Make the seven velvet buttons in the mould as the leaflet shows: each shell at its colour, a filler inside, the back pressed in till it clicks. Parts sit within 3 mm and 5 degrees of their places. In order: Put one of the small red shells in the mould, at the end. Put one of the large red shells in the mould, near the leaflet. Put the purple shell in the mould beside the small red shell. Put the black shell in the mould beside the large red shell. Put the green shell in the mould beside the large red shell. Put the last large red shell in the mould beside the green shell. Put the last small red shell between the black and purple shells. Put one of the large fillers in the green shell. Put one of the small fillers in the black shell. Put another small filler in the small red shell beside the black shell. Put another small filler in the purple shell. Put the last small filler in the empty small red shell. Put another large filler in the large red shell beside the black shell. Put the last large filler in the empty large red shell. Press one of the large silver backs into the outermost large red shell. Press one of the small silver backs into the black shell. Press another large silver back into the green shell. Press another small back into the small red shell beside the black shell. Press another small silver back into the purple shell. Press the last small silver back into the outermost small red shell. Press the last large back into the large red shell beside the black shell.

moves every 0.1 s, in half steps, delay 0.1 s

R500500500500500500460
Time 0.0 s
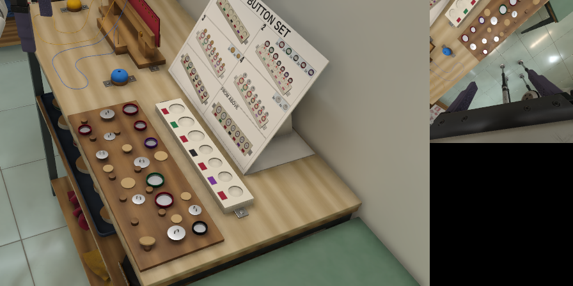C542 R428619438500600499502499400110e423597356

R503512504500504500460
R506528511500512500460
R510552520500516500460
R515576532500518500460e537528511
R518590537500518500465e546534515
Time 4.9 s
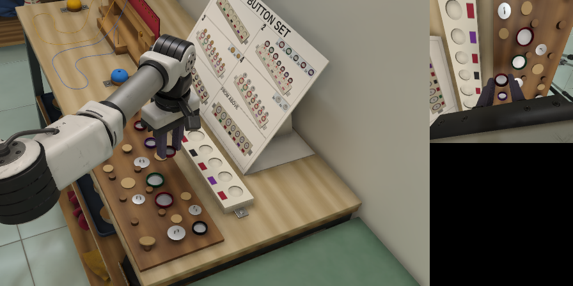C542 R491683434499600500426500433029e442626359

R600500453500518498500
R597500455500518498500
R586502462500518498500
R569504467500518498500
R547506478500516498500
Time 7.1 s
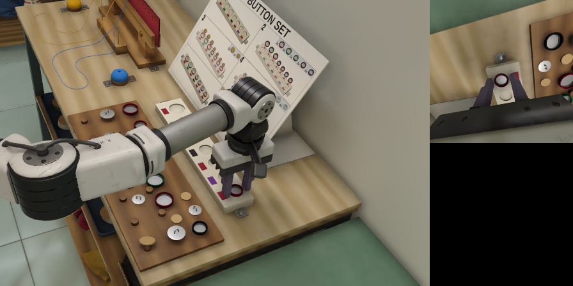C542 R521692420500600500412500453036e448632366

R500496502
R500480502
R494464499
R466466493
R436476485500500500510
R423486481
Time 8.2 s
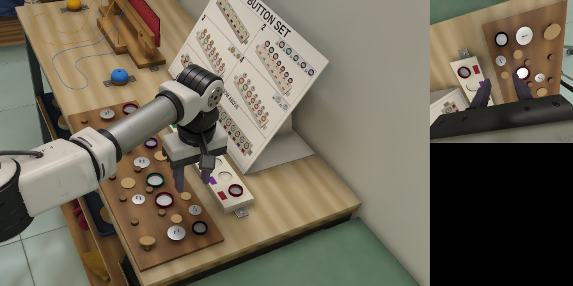C542 R494684414501600500412501453046e431625346

R453518489
R476520493
R491514498
hold
hold
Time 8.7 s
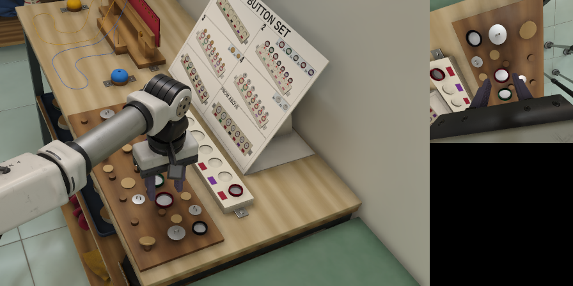C542 R485688412500600500412501453046e427627343

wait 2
R500512500
R500524500
R500526502
R498520500
R498512500
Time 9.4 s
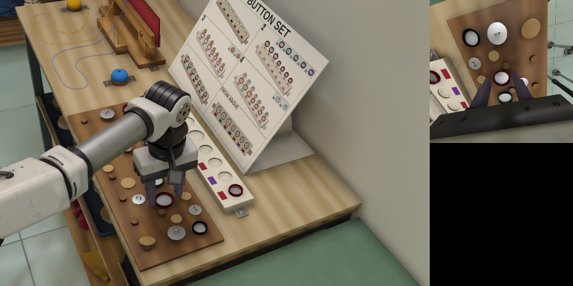C542 R485692413500600500412500453046e428629342

hold
hold
R500500500498500500482
hold
R500500500500500500500
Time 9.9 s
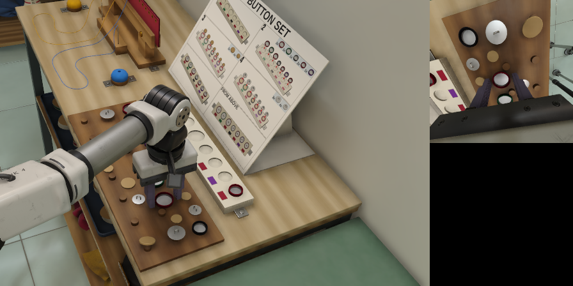C542 R485693413500600500412500453046e428629343

hold
hold
hold
R500496500
R500480500
R503462505
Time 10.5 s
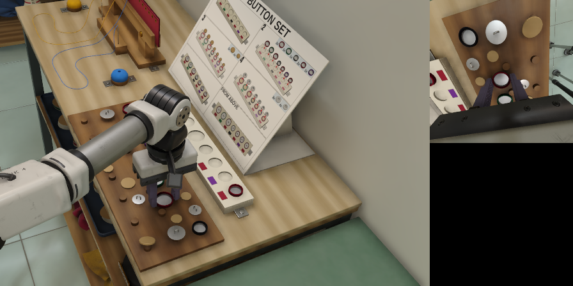C542 R485692413500600500412500453037e428628343

R510456531
R517460562
R523476583
R527492588
R529498590
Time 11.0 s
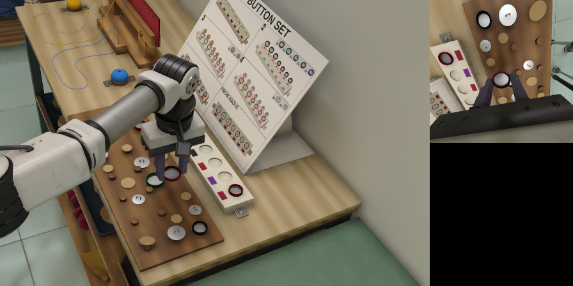C542 R489683427500600499412500453037e438624355

R529498592
R527500592
R527502590502500500500
R525502583
R521504571
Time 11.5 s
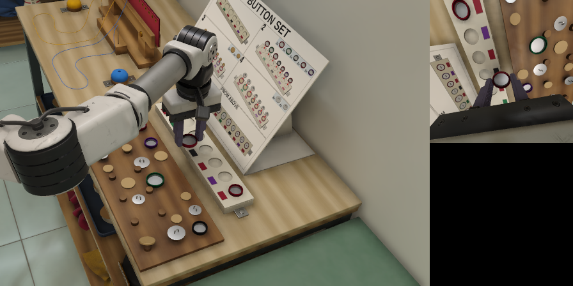C542 R496684451499600500411499453037e451625376

R514508548
R508510529
hold
R501502504
hold
